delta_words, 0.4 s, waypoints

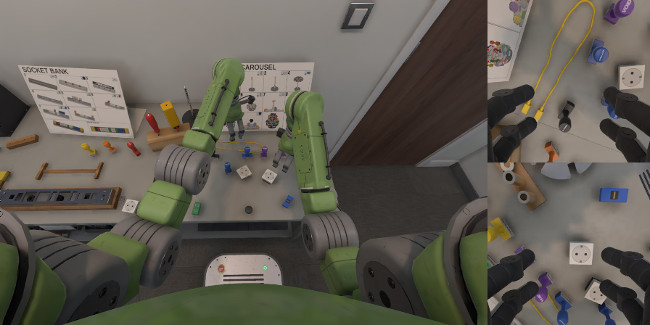R 152 633 373, 0 100 0, -52 0 -85, 64, tips 18 -40 147, 18 40 146, -18 40 146, -18 -40 146. L -46 631 505, -1 100 1, 39 2 -92, 67, tips 19 41 147, 18 -42 146, -18 -41 147, -18 41 147. Base. Camera 802, 0 87 49, 100 0 0

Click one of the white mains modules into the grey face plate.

R right 0 tipaway 0 close 1i500500500m500500500r500500500 L right 37 down 45 near 92 ccw 4 close 1t500501499i500500500m500500500r500500500 B500500500
